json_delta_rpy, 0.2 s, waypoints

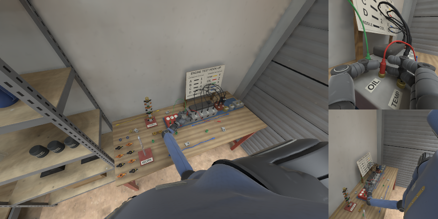R 756 -515 90, 50 -86 -3, -86 -50 5, 18, tips 0 -21 158, 15 19 160, -15 20 160. Base. Camera 129 -30 1011, 62 -21 -75, -33 -94 0

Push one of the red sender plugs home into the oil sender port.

{"arm": {"position": {"x": 1.0, "y": -0.9, "z": 1.2}, "rotation": {"roll": 1.5, "pitch": 1.2, "yaw": 0.0}, "grip": 0.11, "thumb": {"thumb_x": 0.0, "thumb_y": 0.2, "thumb_z": 0.6}, "index": {"index_x": 0.0, "index_y": 0.0, "index_z": 0.3}, "middle": {"middle_x": 0.0, "middle_y": -1.2, "middle_z": -0.1}}}
